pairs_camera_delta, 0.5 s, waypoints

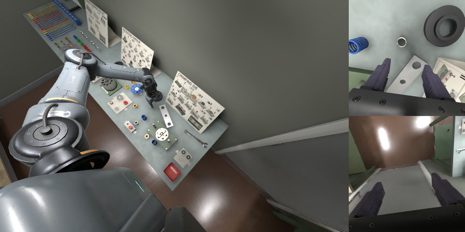R 495 371 199, 0 36 93, -71 -66 26, 94. L -154 -107 915, 0 36 93, 70 -66 26, 63. Base. Head 45 69. Camera 930, 0 -36 -93

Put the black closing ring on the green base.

R: position x=+0 y=+0 z=+0 | L: position x=-7 y=-60 z=+37 rotation rx=+0.1 ry=-16.2 rz=-42.1 grip=+8 | base forward=+0 left=+0 turn_left=+0.0 | head pan=-0.1 tilt=+0.0
